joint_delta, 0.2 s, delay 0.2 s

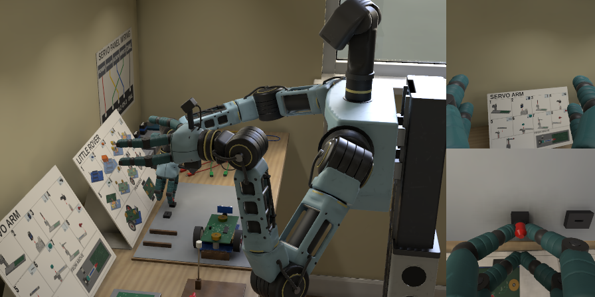R joints 71 36 -85 59 77 -70 -67, 606 -282 39, 12 0 -99, -2 100 -1, 5, tips 19 -11 129, 19 11 131, -19 4 130, -19 -5 130. L joints 24 29 38 136 58 -85 88, 469 372 486, 98 -19 -7, -19 -98 3, 112, tips 19 66 131, 19 -66 131, -19 -66 131, -19 66 131. Torso joints 679. Base. Camera 82 1598 980, 17 -91 -37, -98 -18 0

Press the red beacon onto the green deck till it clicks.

R494590476661431584601495t500529481i500455462m500460462r500540463 L499499500500501500499500 B500500500
